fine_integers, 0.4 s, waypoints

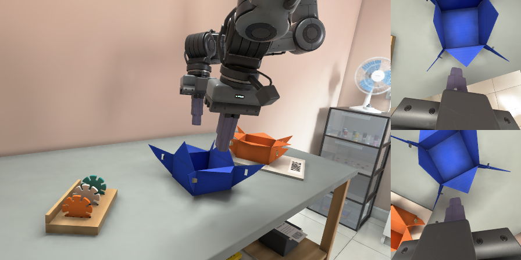R 215 -49 138, -10 18 -98, 89 46 -1, 0. L 116 139 138, 11 -18 -98, -89 -46 -1, 0. Base. Camera 69 624 270, 21 -95 -23, -97 -24 11
21546,-4853,13752,-15366,-25274,-1447,0,11649,13899,13758,25906,-15715,2832,0,0,0,0

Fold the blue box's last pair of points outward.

15809,-4453,14207,-22415,-20295,-2015,0,17521,13425,14199,20215,-22255,1750,0,4,-15,-3
